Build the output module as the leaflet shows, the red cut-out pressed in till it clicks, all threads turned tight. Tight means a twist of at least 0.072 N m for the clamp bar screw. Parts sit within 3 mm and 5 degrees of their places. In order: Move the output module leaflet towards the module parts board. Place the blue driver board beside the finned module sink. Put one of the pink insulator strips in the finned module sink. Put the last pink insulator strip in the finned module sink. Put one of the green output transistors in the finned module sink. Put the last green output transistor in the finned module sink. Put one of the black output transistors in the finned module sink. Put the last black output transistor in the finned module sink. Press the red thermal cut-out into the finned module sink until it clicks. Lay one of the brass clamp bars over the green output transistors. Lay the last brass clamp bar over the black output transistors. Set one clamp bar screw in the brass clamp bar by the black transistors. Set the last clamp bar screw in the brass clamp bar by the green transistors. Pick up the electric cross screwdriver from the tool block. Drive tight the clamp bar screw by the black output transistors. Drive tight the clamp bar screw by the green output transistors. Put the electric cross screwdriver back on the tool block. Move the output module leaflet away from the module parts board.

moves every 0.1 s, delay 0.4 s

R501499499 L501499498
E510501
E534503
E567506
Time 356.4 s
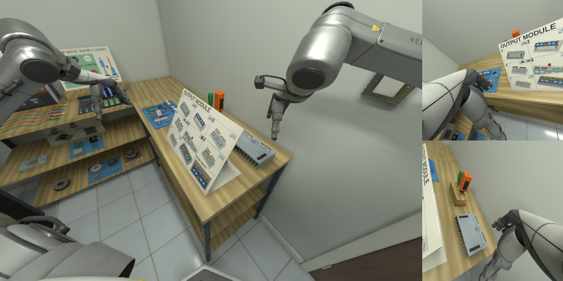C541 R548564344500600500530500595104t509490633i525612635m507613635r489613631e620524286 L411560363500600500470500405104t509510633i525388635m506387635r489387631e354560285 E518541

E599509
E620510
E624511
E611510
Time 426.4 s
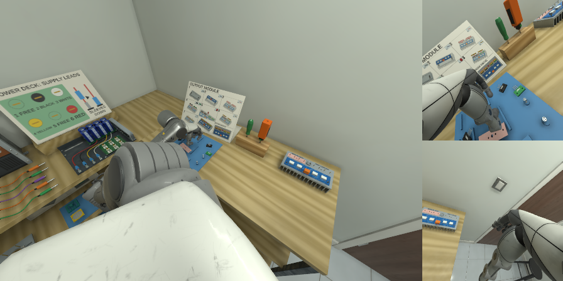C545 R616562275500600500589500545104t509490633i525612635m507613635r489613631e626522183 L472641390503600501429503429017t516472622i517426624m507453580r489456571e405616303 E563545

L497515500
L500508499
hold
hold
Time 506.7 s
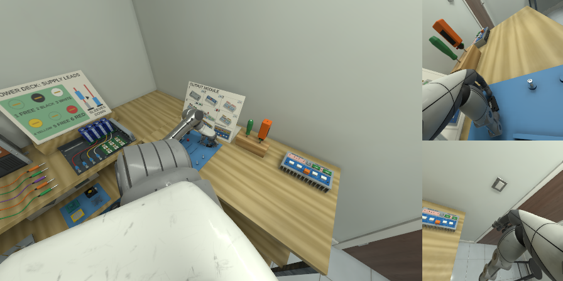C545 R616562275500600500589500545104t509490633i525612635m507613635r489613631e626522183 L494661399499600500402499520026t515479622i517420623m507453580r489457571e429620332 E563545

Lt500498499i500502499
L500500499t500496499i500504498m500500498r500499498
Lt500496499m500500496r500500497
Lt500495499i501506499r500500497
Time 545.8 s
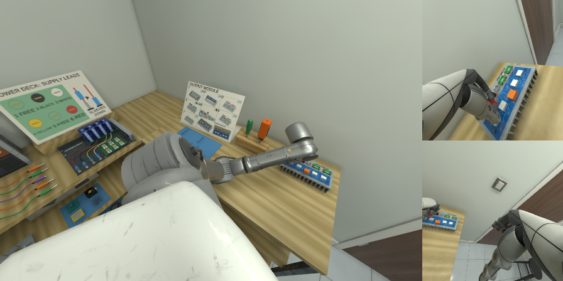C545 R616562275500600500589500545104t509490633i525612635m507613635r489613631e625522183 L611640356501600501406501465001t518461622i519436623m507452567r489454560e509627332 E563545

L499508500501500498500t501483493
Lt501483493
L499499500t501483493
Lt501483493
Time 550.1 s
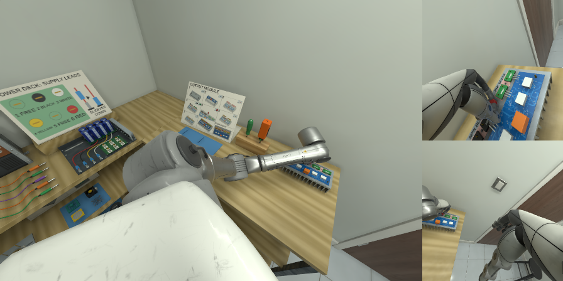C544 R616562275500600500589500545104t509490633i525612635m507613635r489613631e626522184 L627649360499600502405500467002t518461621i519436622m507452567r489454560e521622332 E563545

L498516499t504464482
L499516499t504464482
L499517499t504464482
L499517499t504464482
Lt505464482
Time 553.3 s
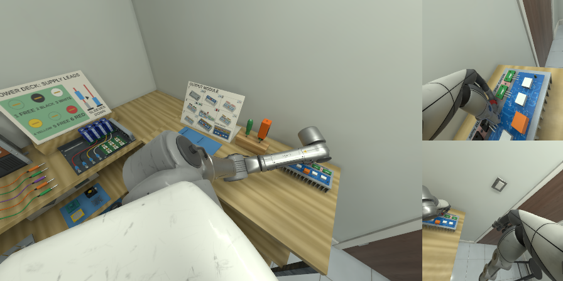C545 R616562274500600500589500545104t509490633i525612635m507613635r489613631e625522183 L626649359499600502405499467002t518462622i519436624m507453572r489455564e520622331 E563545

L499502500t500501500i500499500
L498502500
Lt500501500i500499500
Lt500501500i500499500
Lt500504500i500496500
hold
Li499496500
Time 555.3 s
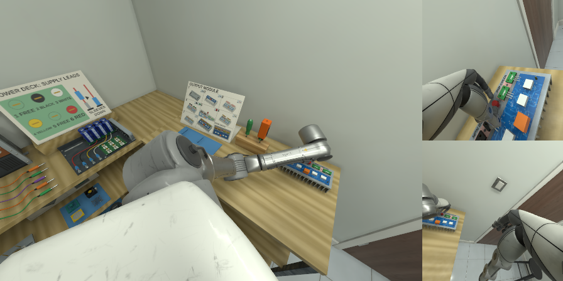C545 R616562274500600500589500545104t509490633i525612635m507613635r489613631e625522183 L625645359499600502405500467010t517468622i518430623m507453579r489456571e519621332 E563545

L446499507499497501500
L447500506499496501500
L447500506499496501500
L446499506499496501500
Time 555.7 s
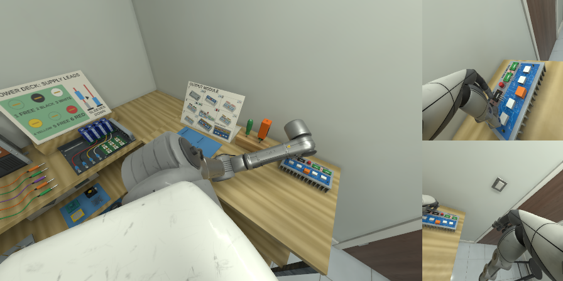C545 R616562274500600500589500545104t509490633i525612635m507613635r489613631e625522183 L606641361500600502407501463010t517468622i518430623m507453580r489456571e505627334 E563545

L446499507499496500500
L446500507499497500500
L446500507500497501500
L447499506500496501500
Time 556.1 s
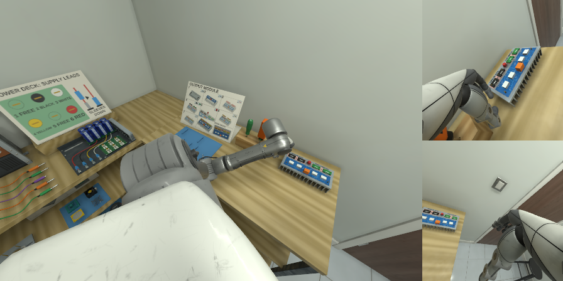C545 R616562274500600500589500545104t509490633i525612635m507613635r489613631e625522183 L583641364499600501409500458010t517468622i518430623m507453580r489456571e486632334 E563545

L447499506499496501500
L446500506499496501500
L446500507500496500500
L447499506500496500500
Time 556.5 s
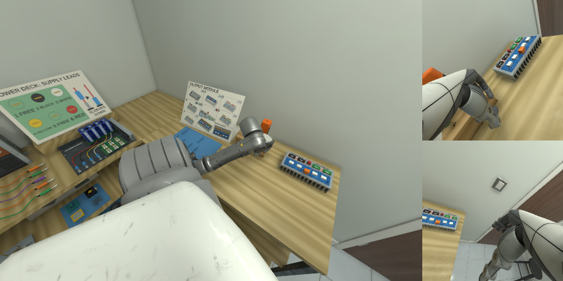C545 R616562275500600500589500545104t509490633i525612635m507613635r489613631e626522183 L561641367500600501412500453010t517468622i518430623m507453580r489456571e466634331 E563545

L447499506500496501500
L447499506500497501500e462492482
L448499506500496500500e463491479
L448499506499496500500e464488479
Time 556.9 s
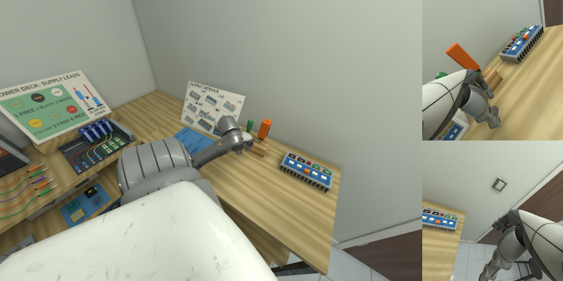C545 R616562275500600500589500545104t509490633i525612635m507613635r489613631e626522183 L538641371500600500415500448010t517468622i518430623m507453580r489456571e446633326 E563545

L447499507500496500500e465486478
L447499506500496500500e467486477
L448499506500496501500e469485477
L448499506500496501500e472484478
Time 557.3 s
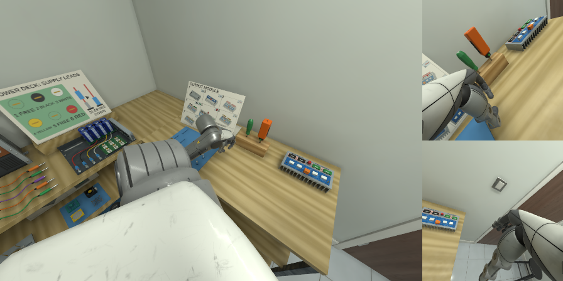C545 R616562275500600500589500545104t509490633i525612635m507613635r489613631e626522183 L515640374500600500418500443010t517468622i518430623m507453580r489456571e428629317 E563545

L447499506500497500500e473483477
L447500506500497500500e475483478
L448502506500496500500e479484479
L450506506500496500500e484487479
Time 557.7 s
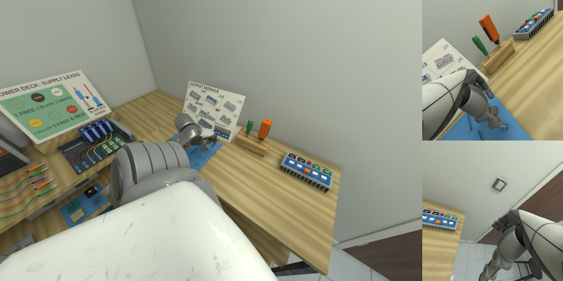C545 R616562275500600500589500545104t509490633i525612635m507613635r489613631e626522183 L492640377501600499421500439010t517468622i518430623m507453580r489456571e413622306 E563545

L455511505500496500500
L467518503500497501500
L479522501500498501500
L490519500
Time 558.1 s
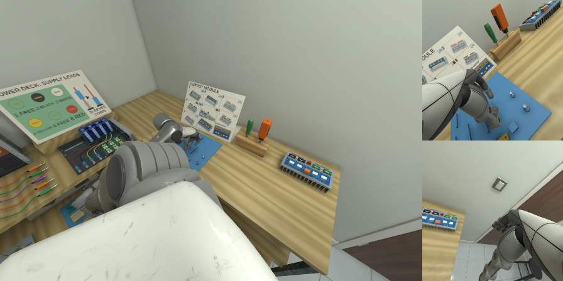C545 R616562275500600500589500545104t509490633i525612635m507613635r489613631e626522183 L470641380501600499424500435010t517468622i518430623m507453580r489456571e402615296 E563545

L497514499
L500507499
hold
hold
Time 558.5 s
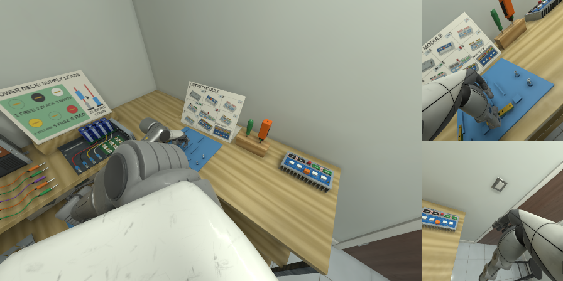C545 R616562275500600500589500545104t509490633i525612635m507613635r489613631e626523183 L455648382501600499427500431010t517468622i518430623m507453580r489456571e400613289 E563545

hold
hold
hold
hold
L497506498501497499500
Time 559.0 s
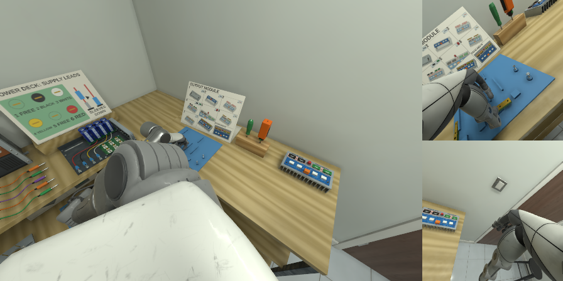C545 R616562275500600500589500545104t509490633i525612635m507613635r489613631e626523183 L454652382501600499427500431010t517468622i518430623m507453580r489456571e400614288 E563545

L495513497503494499500
L497514497
L499511498
L500506499
L500502500
hold
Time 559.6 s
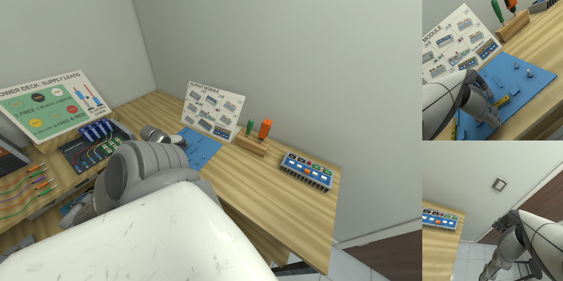C545 R616562275500600500589500545104t509490633i525612635m507613635r489613631e626522183 L453656382502600501431502428010t517468622i518430623m507453580r489456571e402617284 E563545

hold
Lt500498500i500501500
Lt501495500i500505500
Lt501494500
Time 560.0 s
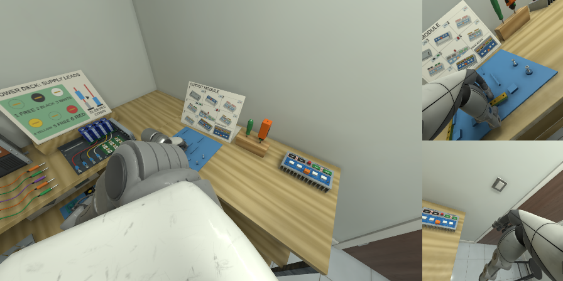C545 R616562275500600500589500545104t509490633i525612635m507613635r489613631e626522183 L453659382501600501431502428010t517468622i518430623m507453580r489456571e404618283 E563545

Lt501494500i501505500
Lt501494500i501505500
Lt500499500i500505500
Lt500497498i500503498m500500499
Lt501493497i501507496m500500497r500500497
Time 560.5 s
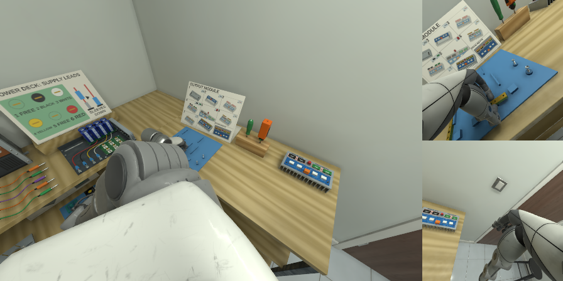C545 R616562275500600500589500545104t509490633i525612635m507613635r489613631e626522183 L453659382501600501431502428003t517463623i518435624m507453580r489456571e404618283 E563545

Lt501489496i502510495m500500496
Lt501490497i502509496r500500497
Lt501490497i502509496m500500497r500500497
Lt501490497m500500497r500500497
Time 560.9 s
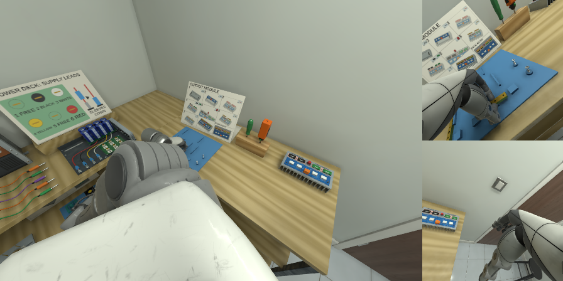C545 R616562275500600500589500545104t509490633i525612635m507613635r489613631e626522183 L453659382501600501431502428000t518461622i519436624m507453580r489456571e404618283 E563545

Lt501491497m500500497r500500497
L499498499t501491496m500500497r500499497
L499494499
L500490499t501491496m500500497r500499497
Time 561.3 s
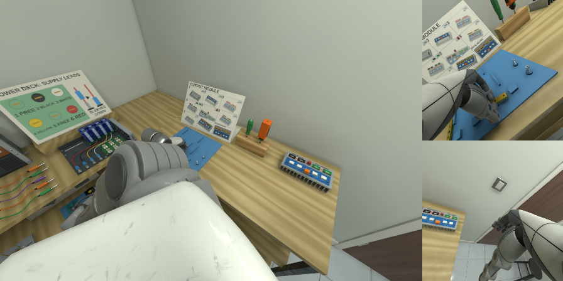C545 R616562275500600500589500545104t509490633i525612635m507613635r489613631e626522183 L453659382501600501431502428000t518459622i519437623m507453575r489456567e404618283 E563545

L500487499e499500502
L500484498t501491497m500499497r500499498
L504477498500499499500
L510470497
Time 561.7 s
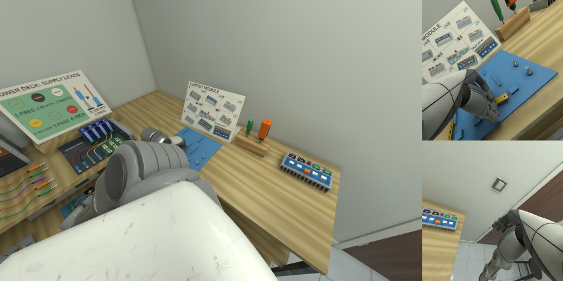C545 R616562275500600500589500545104t509490633i525612635m507613635r489613631e626523183 L453657382501600501431502428000t518459622i519437623m507453572r489455563e403618283 E563545

L523471495
L536476493
L545484492499499499500
L547490491
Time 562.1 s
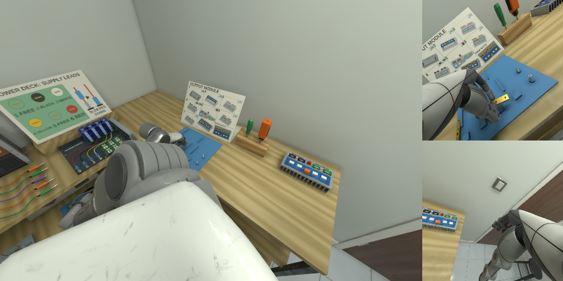C545 R616562275500600500589500545104t509490633i525612635m507613635r489613631e626522183 L455649382502600501432502427000t518459623i520437623m507452568r489454561e402616285 E563545

L547495491e527521519
L548498490e530522518
L548499490499499499500
L548498491
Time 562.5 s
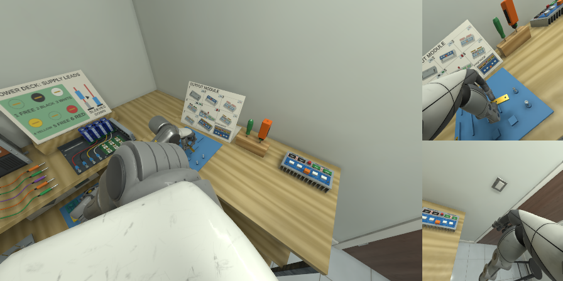C545 R616562275500600500589500545104t509490633i525612635m507613635r489613631e626522183 L471640379503600501433502426000t518459623i520437623m507452568r489454561e405618291 E563545

L548498491
L548499491500500499500
L548499490
L547498490500499499500
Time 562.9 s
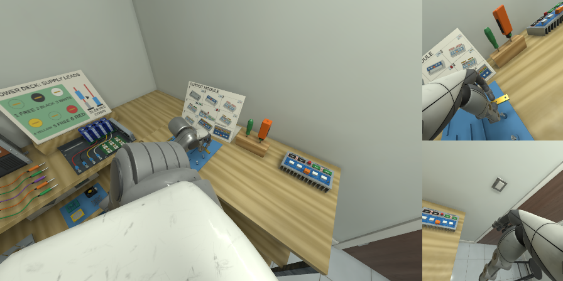C545 R616562275500600500589500545104t509490633i525612635m507613635r489613631e626522183 L491640375503600500434502425000t518459623i520437623m507452568r489454561e417627299 E563545

L547498491499499499500
L548498491
L548499490500500499500
L547498490500499499500
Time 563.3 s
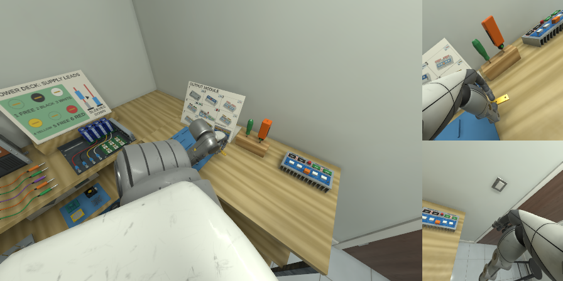C545 R616562275500600500589500545104t509490633i525612635m507613635r489613631e626522183 L512640372504600500434502425000t518459623i520437623m507452568r489454561e431634307 E563545

L547498490
L547498491
L548499491500500499500
L548499491
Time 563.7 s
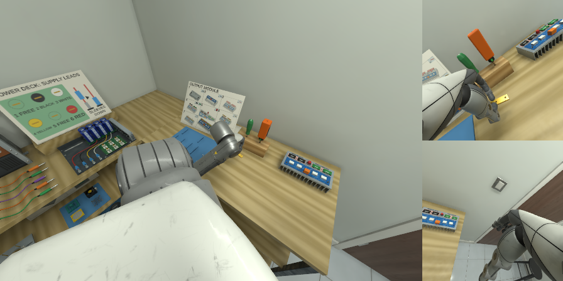C545 R616562275500600500589500545104t509490633i525612635m507613635r489613631e626522183 L533640368504600499435502424000t518459623i520437623m507452568r489454561e449639314 E563545

L547498490500499499500
L547498490t502490495m500499499r500499499
L547498491499499499500
L547498491
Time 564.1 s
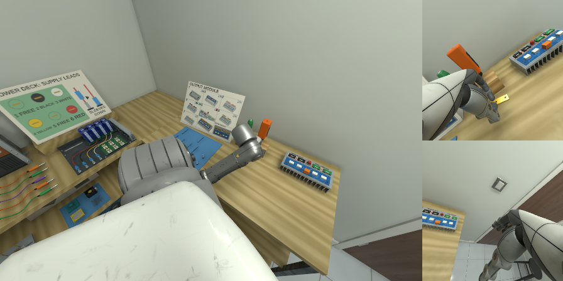C545 R616562275500600500589500545104t509490633i525612635m507613635r489613631e626522183 L554640365505600498436502424000t518459623i520437623m507452568r489454561e468641317 E563545

L547498491500499498500
L547498491
L547499491
L547499490500500499500
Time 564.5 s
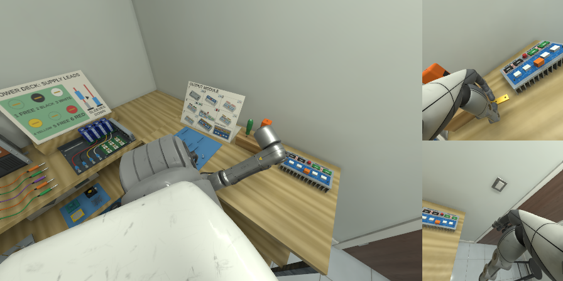C545 R616562275500600500589500545104t509490633i525612635m507613635r489613631e626522183 L575639361505600497437501422000t518459622i520437623m507451567r489453560e486640319 E563545

L547498490500499499500e534484506
L547498491e531481512
L546499492500499498500e533481507
L546499492e533480506
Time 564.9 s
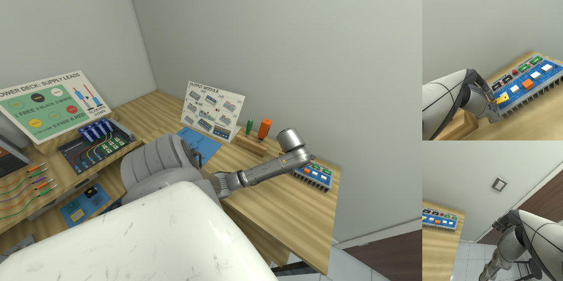C545 R616562275500600500589500545104t509490633i525612635m507613635r489613631e625522183 L596639357506600497437502422000t518459622i520437623m507451567r489453560e503636318 E563545

L546499491e533477508
L544500492499499499500e533476505
L539503493499499498500e528477506
L531505494e521481505
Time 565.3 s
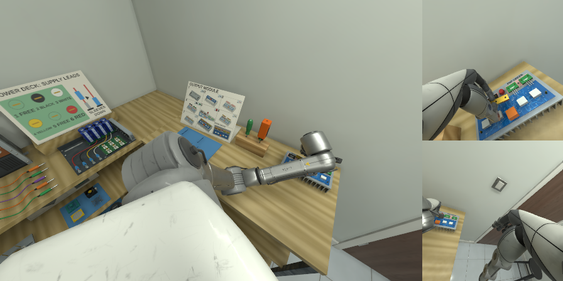C545 R616562274500600500589500545104t509490633i525612635m507613635r489613631e625522183 L617640353507600497439502421000t518459622i520437623m507451567r489453560e518629320 E563545

L517508497e512490501
L505510498e504498498
L499507500
L498502500
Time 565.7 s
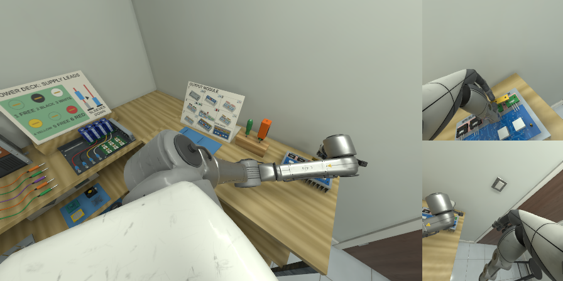C545 R615562274500600500589500545104t509490633i525612635m507613635r489613631e625522183 L635641350507600497440502420000t518459622i520437623m507451567r489453560e531619323 E563545

hold
hold
hold
hold
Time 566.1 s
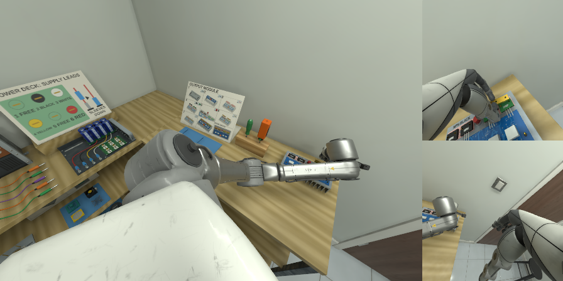C545 R615562274500600500589500545104t509490633i525612635m507613635r489613631e625522183 L638644350508600497440502420000t518459622i520437623m507451567r489453560e533617323 E563545

hold
hold
hold
L499499500
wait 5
L498499499497497501500
L498500499494494502500
L498500499492493502500e508492503
L498501499493494502500e506491508
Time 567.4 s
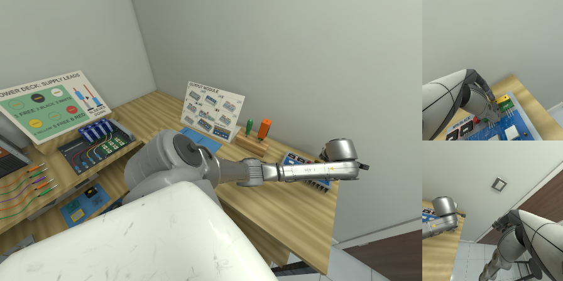C545 R615562274500600500589500545104t509490633i525612635m507613635r489613631e625522183 L638644350509600497440502420000t518459622i520437623m507451567r489453560e533618323 E563545

L498501499496496501500
L499500499
L499501499
L499502499
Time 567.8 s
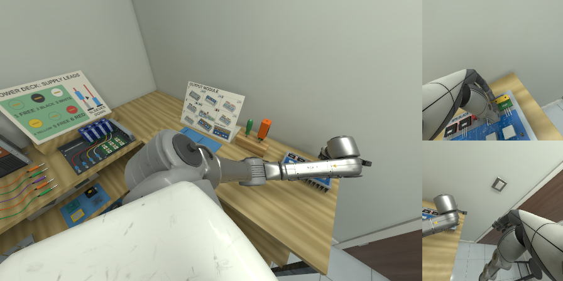C545 R615562274500600500589500545104t509490633i525612635m507613635r489613631e625522183 L638645349507599488446494416000t518459622i520437623m507451567r489453560e535616323 E563545

L499502500
L499502500
L499501500
L499501499
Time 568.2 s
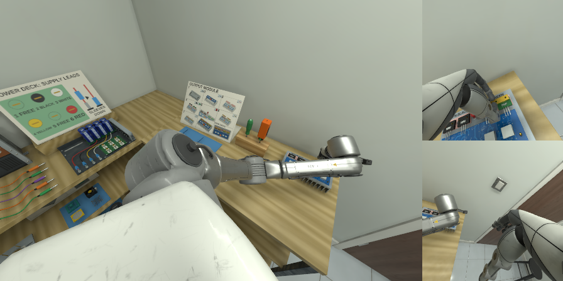C545 R615562274500600500589500545104t509490633i525612635m507613635r489613631e625522183 L638646349506599486448491415000t518459622i520437623m507451567r489453560e535615324 E563545

L499502499
L499502499
L499501500
hold
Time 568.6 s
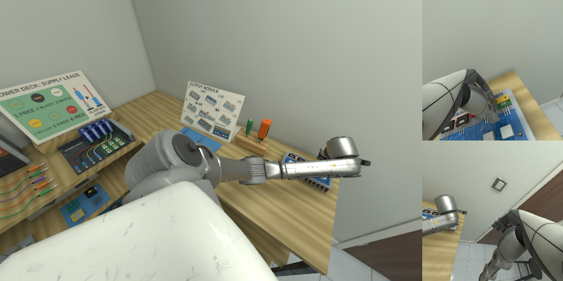C545 R615562274500600500589500545104t509490633i525612635m507613635r489613631e625522183 L638647349506599486448492415000t518459622i520437623m507451567r489453560e535615324 E563545

hold
Lt501495498i500504498
Lt500500501i500501500
Lt500501500i500499500
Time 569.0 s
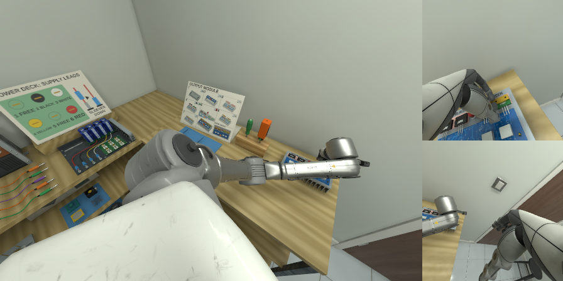C545 R615562274500600500589500545104t509490633i525612635m507613635r489613631e625522183 L638648349507599486448492415000t518459622i520437623m507451567r489453560e535616323 E563545

hold
Lt500502500i500499500
Lt500502500i500498500
Lt499506500i500495500m500500501r500500501
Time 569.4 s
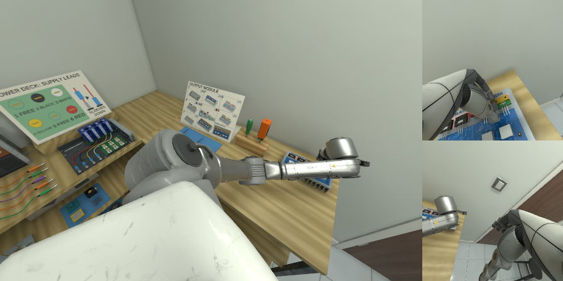C545 R616562274500600500589500545104t509490633i525612635m507613635r489613631e625522183 L638648349507599486448492415000t518459622i519437624m507451567r489453560e535616324 E563545

Lt499507500i499495500m500501506r500502505
Li499497500r500501505
Lm499500506r500501506
Lm499500506r500501506
Lm500501506
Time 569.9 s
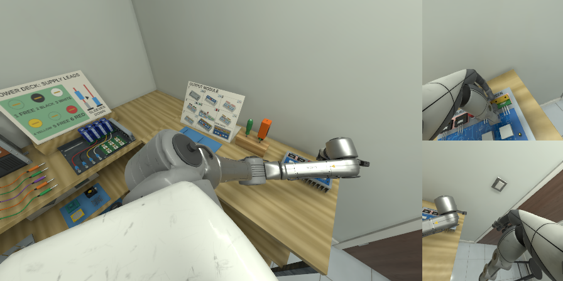C545 R615562274500600500589500545104t509490633i525612635m507613635r489613631e625522183 L638648349506599486448492415004t518463622i519434624m507451567r489453560e535616323 E563545

Lm500500502r500501503
L499498499m500500502r500501502
L498492499
L497482500
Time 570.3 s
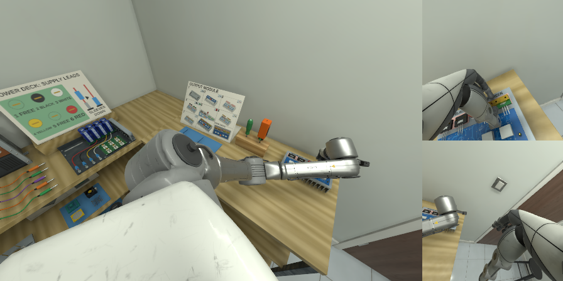C545 R615562274500600500589500545104t509490633i525612635m507613635r489613631e625522183 L638648349506599486448492415011t517468622i518431624m506452576r489455568e535616323 E563545

L487479502499498500500
L468484504499494501500m500500501e484508508
L453491505499492502500
L447496507498492502500
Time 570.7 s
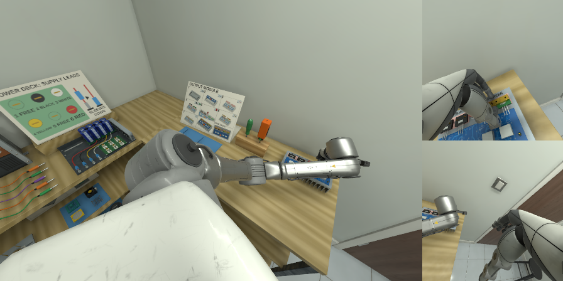C545 R615562274500600500589500545104t509490633i525612635m507613635r489613631e625522183 L638647349507599486448492415010t517468622i518431624m507453579r489457571e535616324 E563545

L445499507498491502500
L445500507499491502500
L445500507498491502500
L445500507498491503500e467514502
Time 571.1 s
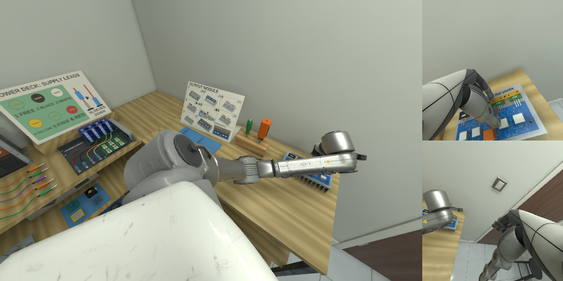C545 R615562274500600500589500545104t509490633i525612635m507613635r489613631e625522183 L626640351507599486454491411010t517468622i518431624m507453580r489457571e528620326 E563545

L444500506498491503500e467512502
L445500507498491502500e467512500
L445501507498491502500
L445500508498491502500
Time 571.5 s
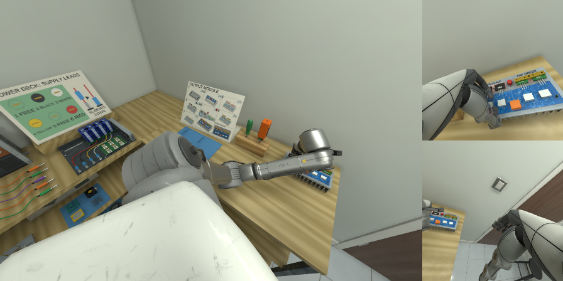C545 R616562274500600500589500545104t509490633i525612635m507613635r489613631e625522183 L603640354508598484467488407010t517468622i518431624m507453580r489457571e513629326 E563545

L447499510499492502500e484516472
L448499511499492502500e507521443
L447501510498491503500e516517440
L446502510498491503500e513509455
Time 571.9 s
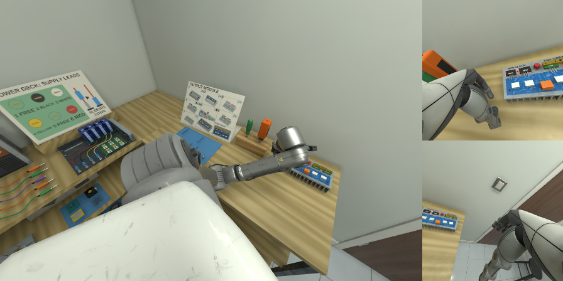C545 R616562274500600500589500545104t509490633i525612635m507613635r489613631e625522183 L580640356508598483480485403010t517468622i518431624m507453580r489457571e498634326 E563545

L446502512499491503500e508505469
L445502514499491503500e506503479
L446501515498490502500e506501487
L447500516498491502500e507499494
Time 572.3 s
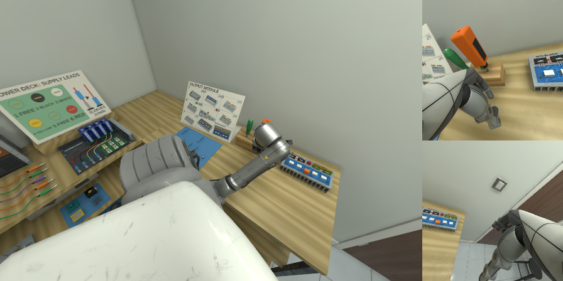C545 R616562275500600500589500545104t509490633i525612635m507613635r489613631e626522183 L558640361510598481492482402010t517468622i518431624m507453580r489457571e496642307 E563545

L448500517499491502500e507498499
L448499518499491502500e506498505
L448499519499491502500e505497511
L448500520499491501500e504496516
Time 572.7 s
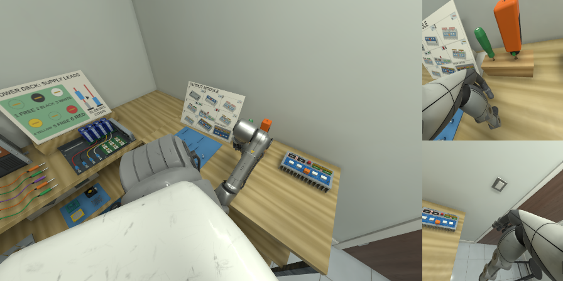C545 R616562275500600500589500545104t509490633i525612635m507613635r489613631e626522183 L535640367511597479506479402010t517468622i518431624m507453580r489457571e499643297 E563545

L448500521498491501500e502496520
L448499521498491502500e499495523
L448500521499491502500e495495525
L449500521499491501500e490495526
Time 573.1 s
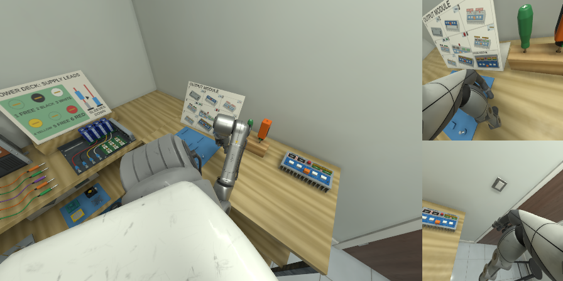C545 R616562275500600500589500545104t509490633i525612635m507613635r489613631e626522183 L513640375513597478519476405010t517468622i518431624m507453580r489457571e501643299 E563545

L449499521499491501500e485495527
L448499520499491501500e480495527
L448499520498491501500
L448499520498491500500
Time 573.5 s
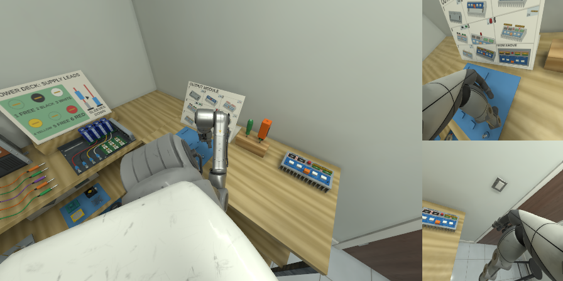C545 R616562275500600500589500545104t509490633i525612635m507613635r489613631e626522183 L491640384515596477531473409010t517468622i518431624m507453580r489457571e500641308 E563545

L449499520499491500500
L449499520499491501500
L449499520499491501500
L449500519499491500500
